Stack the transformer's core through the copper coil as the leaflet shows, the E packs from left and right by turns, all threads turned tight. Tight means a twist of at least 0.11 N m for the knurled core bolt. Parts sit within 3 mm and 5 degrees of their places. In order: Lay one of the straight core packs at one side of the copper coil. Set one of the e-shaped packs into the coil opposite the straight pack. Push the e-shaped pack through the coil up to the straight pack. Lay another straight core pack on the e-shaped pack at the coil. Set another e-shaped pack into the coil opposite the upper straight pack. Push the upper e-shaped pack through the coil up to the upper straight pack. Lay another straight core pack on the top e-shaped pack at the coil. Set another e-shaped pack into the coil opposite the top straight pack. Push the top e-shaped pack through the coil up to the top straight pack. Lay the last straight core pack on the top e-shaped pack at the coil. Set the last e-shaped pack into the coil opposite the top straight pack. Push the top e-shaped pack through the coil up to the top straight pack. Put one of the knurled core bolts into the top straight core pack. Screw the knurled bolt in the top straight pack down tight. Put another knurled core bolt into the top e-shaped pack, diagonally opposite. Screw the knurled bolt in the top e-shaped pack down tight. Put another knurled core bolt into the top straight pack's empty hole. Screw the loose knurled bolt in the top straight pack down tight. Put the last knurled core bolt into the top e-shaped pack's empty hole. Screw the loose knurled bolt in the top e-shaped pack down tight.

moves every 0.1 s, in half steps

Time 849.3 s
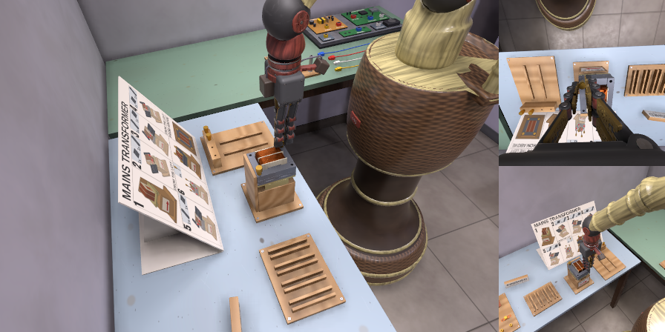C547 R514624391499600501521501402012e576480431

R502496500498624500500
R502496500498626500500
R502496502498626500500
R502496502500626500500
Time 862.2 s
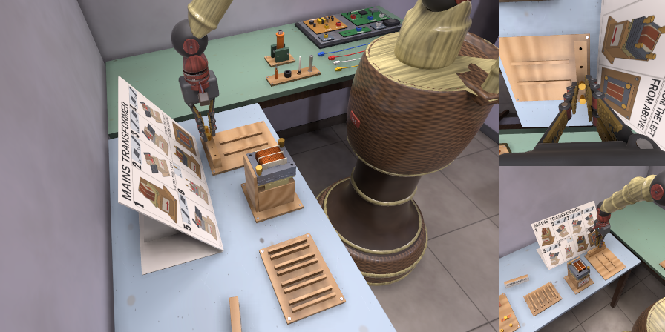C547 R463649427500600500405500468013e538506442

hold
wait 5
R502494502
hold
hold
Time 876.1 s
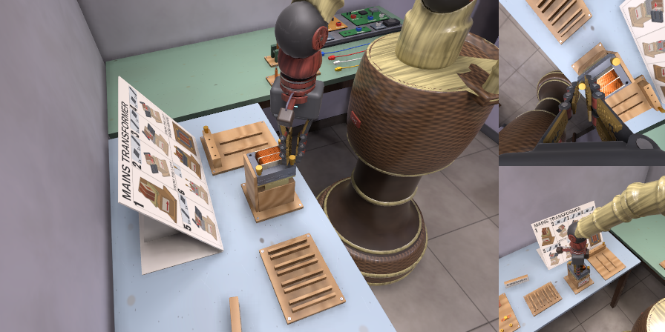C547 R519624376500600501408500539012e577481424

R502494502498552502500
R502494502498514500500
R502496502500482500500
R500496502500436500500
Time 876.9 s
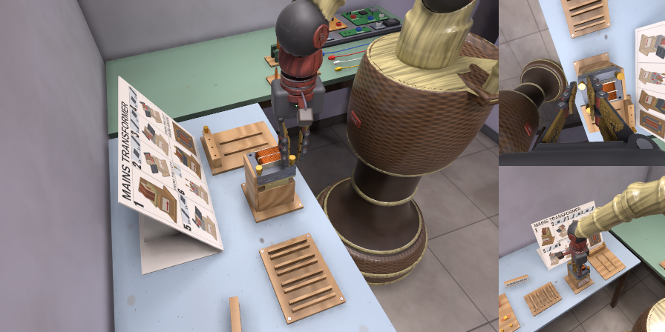C547 R519623375500600501402500480020e577481424

R501498504500378498500
R502496502500378498500
R502496502500376500500
R502496502500376500500
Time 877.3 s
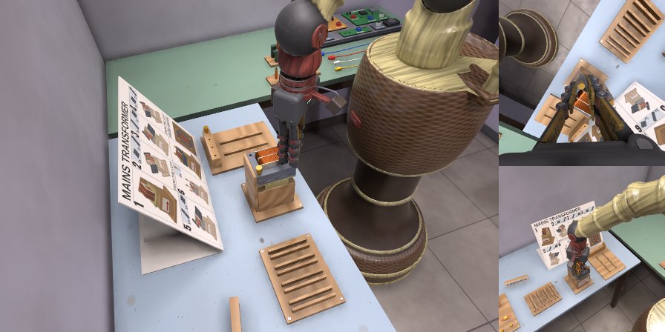C547 R519623375500600501452501412020e577481424

R502496502500376500500
R502496502500376500500
R502498502500376500500
R502498502500378500500
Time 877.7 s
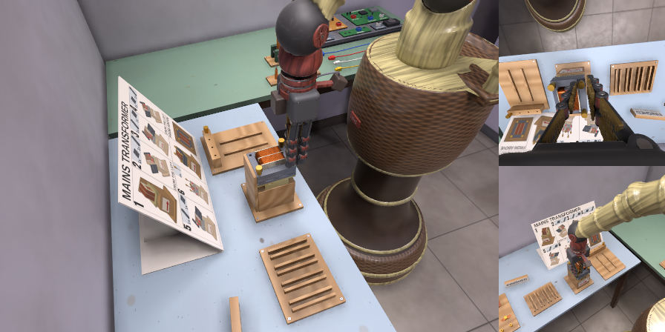C547 R519623375500600500537501407020e577481424

R502496502500378498500
R502496502500376498500
R502496502500376500500
R502498502500378500500
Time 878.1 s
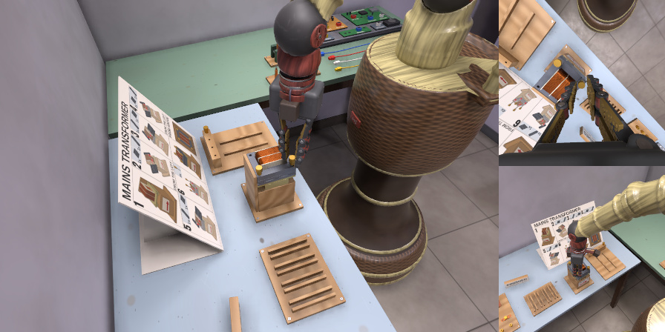C547 R519623375500600500595500468020e577481424

R502496502500378500500
R502496502500376500500
R502496502500376500500
R502496502500376500500
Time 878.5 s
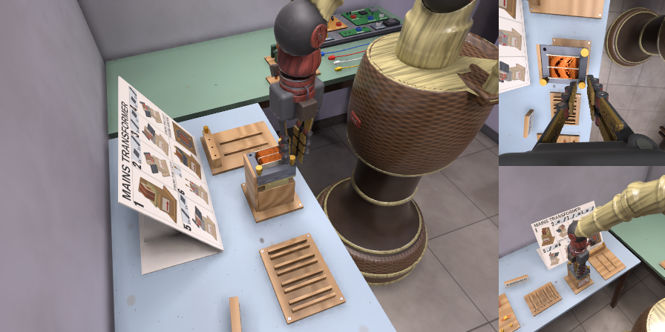C547 R519623375500600501586499552020e577481424

R502498502500376500500
R502498502500376500500
R502500502500378500500
R502498502500378500500
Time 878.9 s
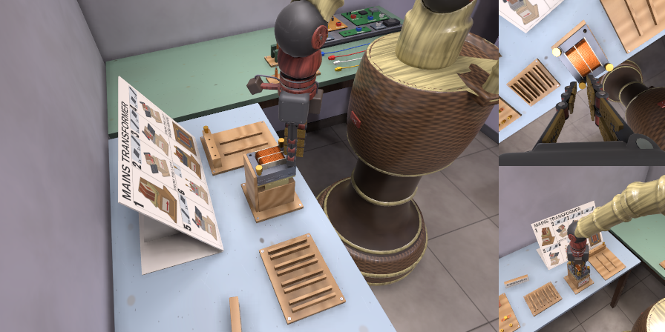C547 R519624375500600501515499599020e577481424

R502498502500384500487
R502498502500414500500
R502496502500450500500
R502496502500478500500
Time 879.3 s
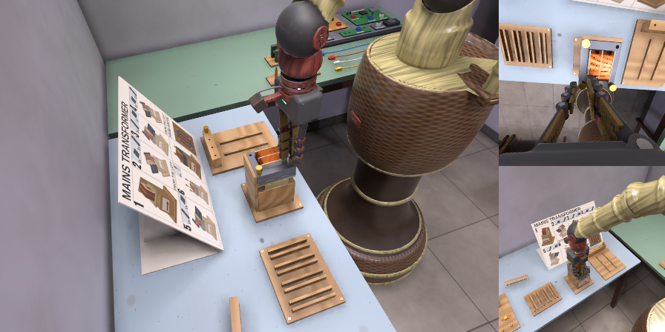C547 R519624375500600501455499589020e577481423

hold
hold
R502496502
hold
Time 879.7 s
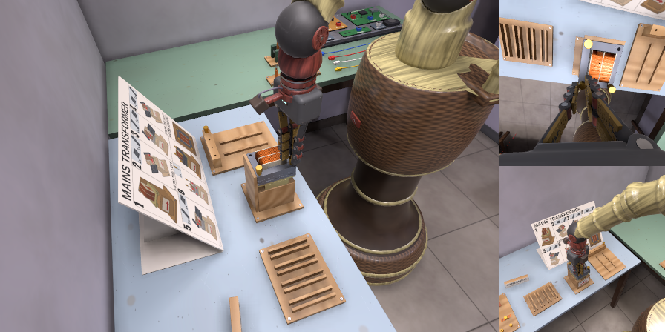C547 R519624376500600501452499588012e577481424

hold
R502496502498548500500
R502496502498598500500
R502496502500624500500
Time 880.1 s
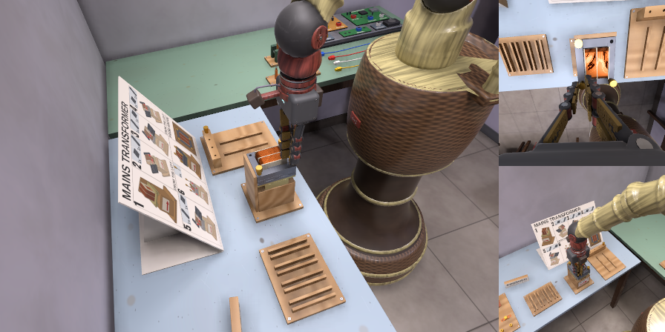C547 R519624376500600501483499599012e577481424

R502496502500624500500
R504496503500624500500
R504496501500626502500
R504496501500626502500
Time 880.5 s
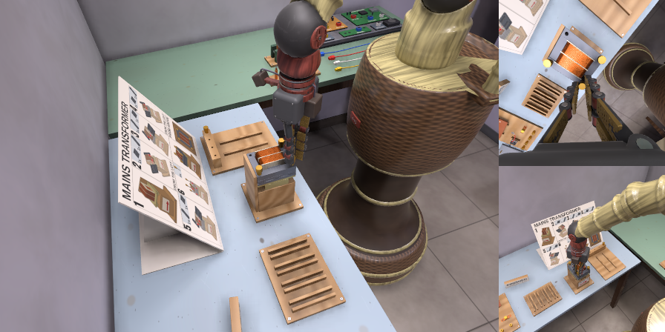C547 R519624376500600501565499576012e577481424

R504496501498624500500
R504496501498624500500
R502496500498626500500
R502496500500626500500
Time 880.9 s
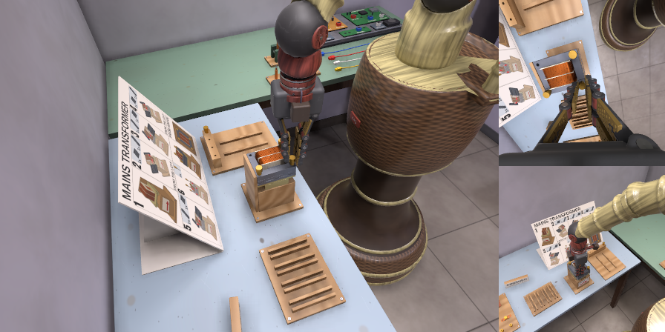C547 R519624376500600501600500498012e577481424

R502496500498624500500
R502496500498624502500
R502496500498626502500
R502496500498626500500
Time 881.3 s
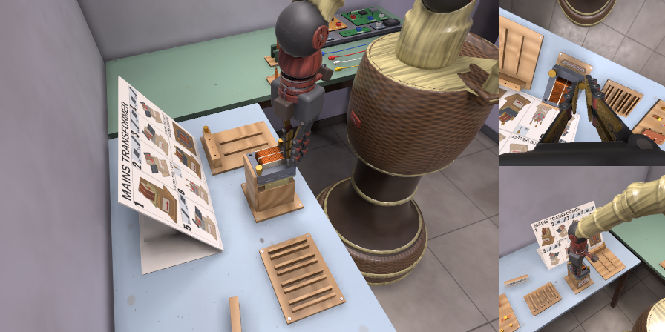C547 R519624376500600501562501421012e577481424

R502496500498624500500
R502496500498624502500
R502496500500626502500
R502496500498626502500
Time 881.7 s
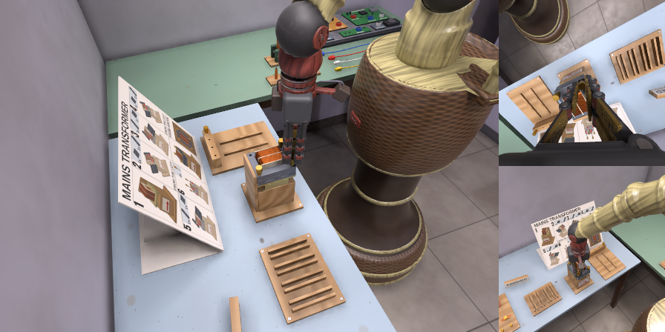C547 R519624376500600501479501402012e577481424

R502496500498624502500
R502496500498624502500
R502496500498626500500
R500496500498626500500
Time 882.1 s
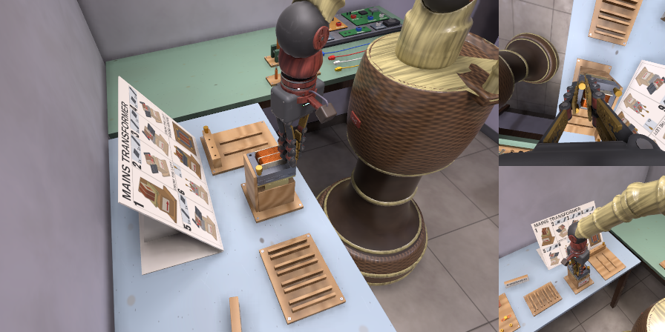C547 R519624376500600501411500454012e577481424

R500496500500624500500
R502496500500624502500
R502496500500620502510
R502496500498590502508
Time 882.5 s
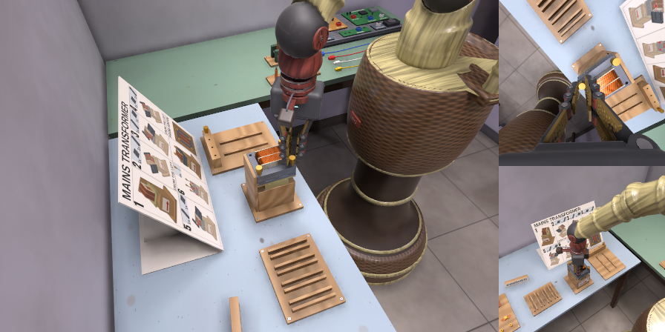C547 R519624376500600502408499538012e577481423

R502496502498554500500
R502496502498514500500
R502496502500480500500
R502496502500436500500
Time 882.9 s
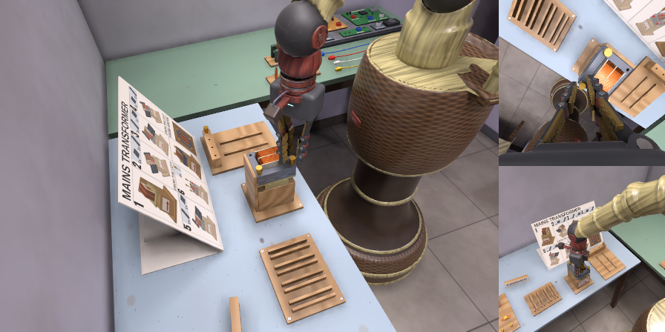C547 R519624375500600501415500553020e577481424

R500494502500400500500
R502494502500380500500
R502494502500376500500
R502496502500376500500
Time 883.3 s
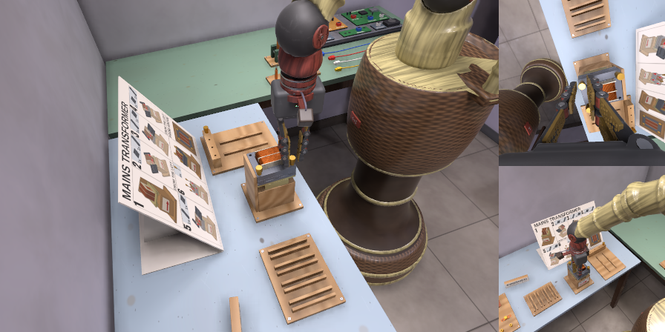C547 R519623375500600501402500479020e577481424

R501496504500378500500
R501498504500378500500
R502498502500376498500
R502498502500376498500
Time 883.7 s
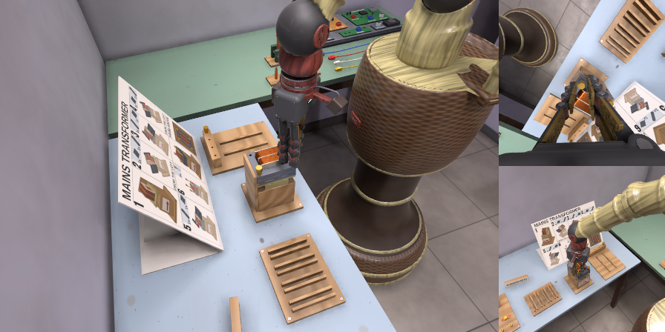C547 R519624376500600501453500412020e577481424

R502496502500376500500
R502496502500378500500
R504496503500378500500
R502496502500376500500
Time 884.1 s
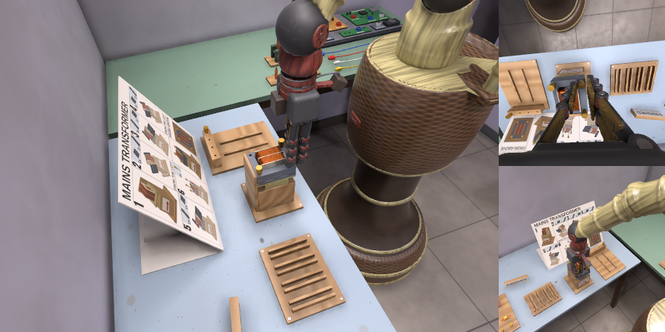C547 R519624375500600501537501407020e577480424

R502496502500376500500
R502496502500376500500
R502498502500376498500
R502496502500378500500
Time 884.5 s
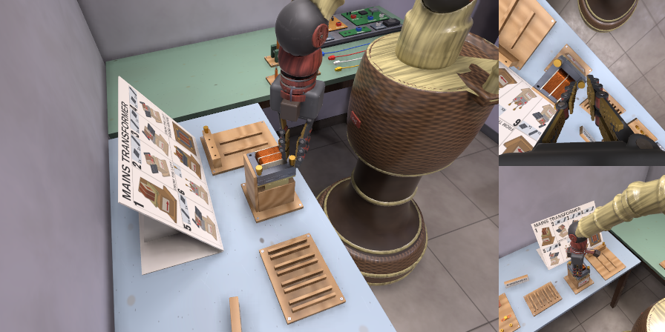C547 R519623375500600500595500469020e577480424

R502496502500378500500
R502496502500376500500
R502496502500376500500
R502496502500376500500
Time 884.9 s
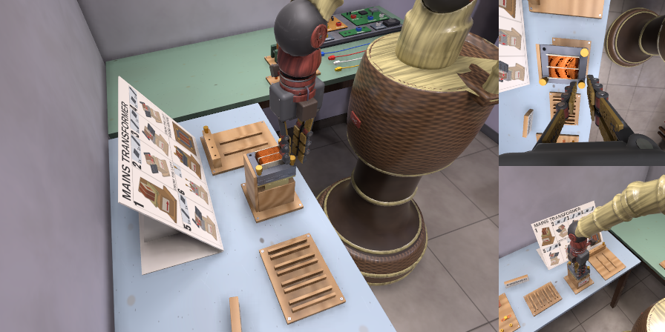C547 R519624376501600501585499552020e577481424

R502496502500378500500
R502500502500378500500
R502500502500376500500
R502500502500376500500
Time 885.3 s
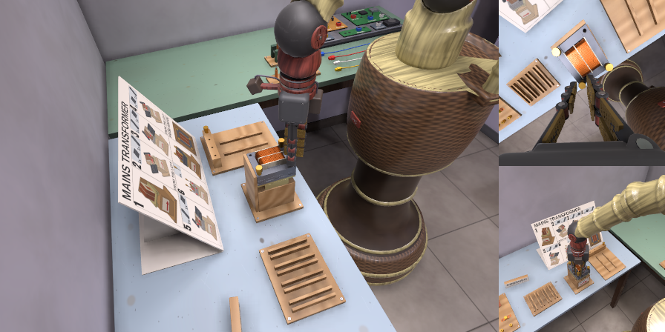C547 R519624376500600501515499599020e577481424

R502498502500382500487
R500498502500414500500
R500498502500450500500
R502498502498480500500
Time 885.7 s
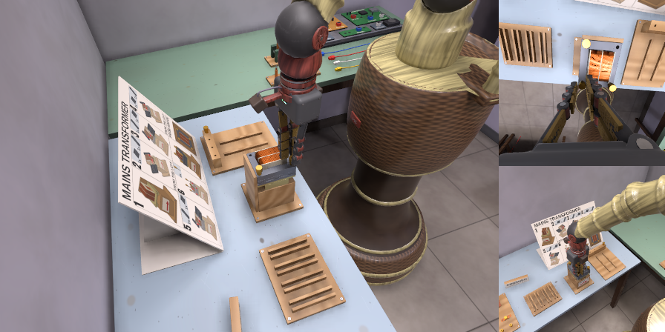C547 R519624376500600501455499589014e576481423

R502496502500494500500
hold
R502496502500500500500
hold
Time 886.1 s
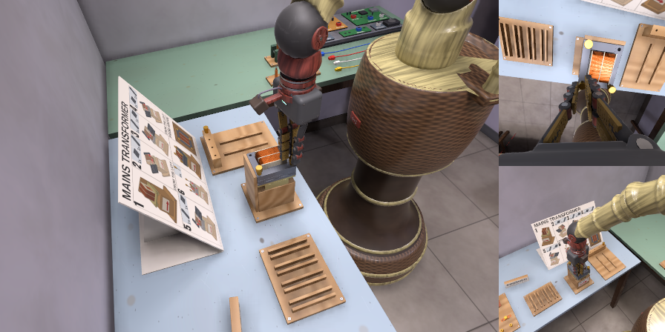C547 R519624376500600501452499588013e577481423

hold
R502496502498550500500
R502496502498598500500
R502496502500622500500
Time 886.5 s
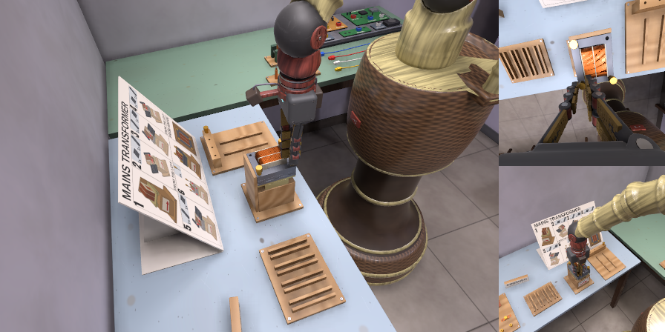C547 R519624376500600501493499600013e576481424

R504496503500624500500
R504496501500626500500
R504496501500626502500
R504496501500626502500
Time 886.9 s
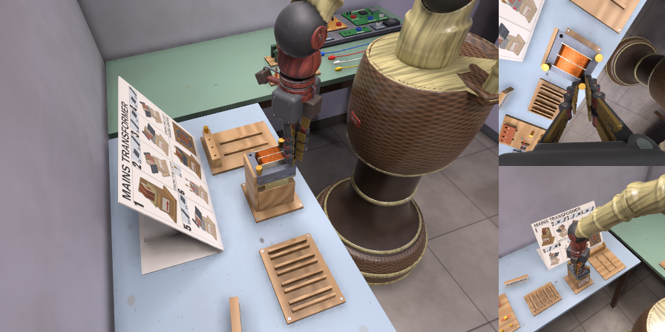C547 R519624376500600501573500568013e577481424

R504496501498626500500
R504496501498624500500
R502496500498624500500
R502496500498626500500
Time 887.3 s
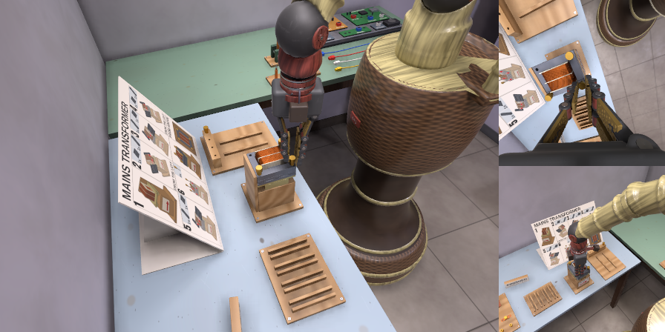C547 R519624376500600501599500487012e577481424

R502496500498626500500
R502496500498626500500
R502496500498626500500
R502496500498626500500
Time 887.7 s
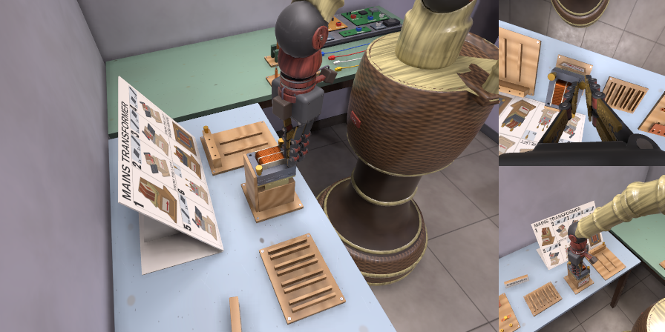C547 R519624376500600501553501415012e577481424

R502496500498624502500
R502496500498624502500
R502496500498626502500
R502496500498626500500
